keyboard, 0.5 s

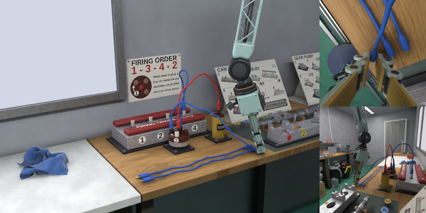R 390 617 1420, 27 96 -3, 13 -1 99, 14. Camera 653, -1 29 96, 100 3 0

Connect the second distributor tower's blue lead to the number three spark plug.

> a51 r43 s17 e7 j4 x14
